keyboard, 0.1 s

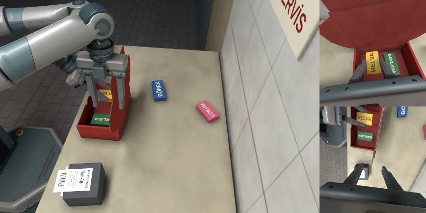R -152 549 493, -2 99 -12, 100 1 -9, 70. L -217 715 696, 62 79 -3, -8 2 -100, 49. Base. Camera 815, 1 75 66, 100 -1 0

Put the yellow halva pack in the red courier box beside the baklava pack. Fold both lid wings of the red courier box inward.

L> f13 x2
